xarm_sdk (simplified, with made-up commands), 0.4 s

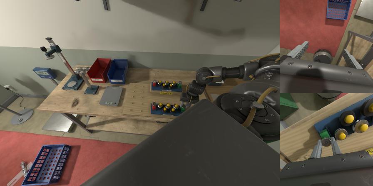R 228 -522 81, 0 0 -100, 76 65 0, 28. L 446 758 215, 2 1 -100, 79 -61 1, 110. Base. Head -32 52. Camera 89 -40 699, 54 -33 -78, -54 -84 -1
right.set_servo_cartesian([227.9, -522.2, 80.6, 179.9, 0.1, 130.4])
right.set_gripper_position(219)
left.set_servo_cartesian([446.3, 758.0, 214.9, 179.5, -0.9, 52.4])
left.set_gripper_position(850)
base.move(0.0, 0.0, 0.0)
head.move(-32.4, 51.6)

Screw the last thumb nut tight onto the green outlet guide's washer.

right.set_servo_cartesian([227.7, -521.9, 80.5, 179.9, 0.2, 179.3])
right.set_gripper_position(335)
left.set_servo_cartesian([446.1, 757.9, 215.5, 179.5, -0.9, 52.4])
